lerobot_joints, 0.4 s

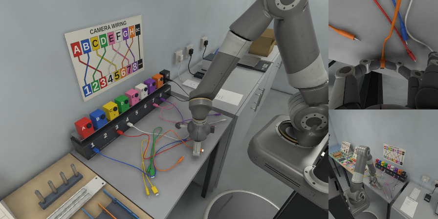R joints -28 25 8 135 -22 29 98, 354 189 864, -3 -8 -100, 55 -83 5, 9, tips 0 -19 159, 30 120 161, 0 13 160, -30 117 164. Torso joints 773. Base. Camera 1 725 1558, 59 -54 -60, -67 -75 1
{"j1.pos": -28.0, "j2.pos": 24.7, "j3.pos": 7.6, "j4.pos": 135.3, "j5.pos": -22.1, "j6.pos": 29.0, "j7.pos": 97.7, "grip.pos": 6, "thumb_x.pos": 0.0, "thumb_y.pos": -19.0, "thumb_z.pos": 158.6, "index_x.pos": 30.3, "index_y.pos": 119.8, "index_z.pos": 161.2, "middle_x.pos": 0.0, "middle_y.pos": 13.4, "middle_z.pos": 160.1, "ring_x.pos": -30.3, "ring_y.pos": 116.9, "ring_z.pos": 163.7, "t1.pos": 773.2, "forward.pos": 0.0, "left.pos": 0.0, "turn_left.pos": 0.0}

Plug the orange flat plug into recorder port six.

{"j1.pos": -27.6, "j2.pos": 23.4, "j3.pos": 8.0, "j4.pos": 135.5, "j5.pos": -21.8, "j6.pos": 30.3, "j7.pos": 96.8, "grip.pos": 0, "thumb_x.pos": 0.0, "thumb_y.pos": -9.0, "thumb_z.pos": 152.6, "index_x.pos": 30.3, "index_y.pos": 108.7, "index_z.pos": 169.9, "middle_x.pos": 0.0, "middle_y.pos": -0.9, "middle_z.pos": 151.5, "ring_x.pos": -30.3, "ring_y.pos": 109.2, "ring_z.pos": 168.9, "t1.pos": 773.2, "forward.pos": 0.1, "left.pos": 0.0, "turn_left.pos": 0.0}
